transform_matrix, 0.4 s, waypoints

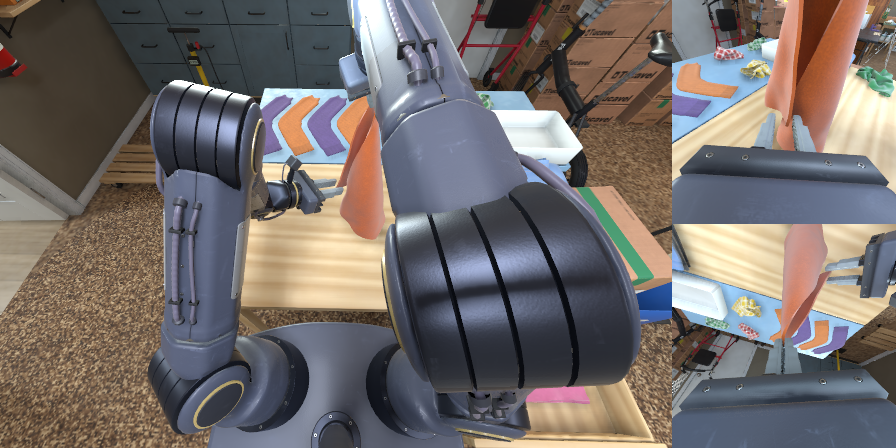R 519 -55 1229, 52 -7 -85, -27 93 -25, 2. L 511 20 979, 51 -77 -38, -83 -56 0, 24. Base. Camera 42 3 1528, 54 2 -84, 3 -100 0
right matrix: -0.809 -0.271 0.521 0.519 -0.359 0.930 -0.074 -0.055 -0.465 -0.247 -0.850 1.229; gripper: 0.002
left matrix: 0.213 -0.831 0.515 0.511 -0.319 -0.557 -0.767 0.020 0.924 -0.001 -0.383 0.979; gripper: 0.024
base: 0.000 0.000 0.000

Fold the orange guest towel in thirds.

right matrix: -0.810 -0.270 0.521 0.519 -0.359 0.930 -0.075 -0.055 -0.465 -0.247 -0.850 1.229; gripper: 0.000
left matrix: 0.212 -0.831 0.515 0.518 -0.318 -0.557 -0.767 0.012 0.924 -0.001 -0.383 0.975
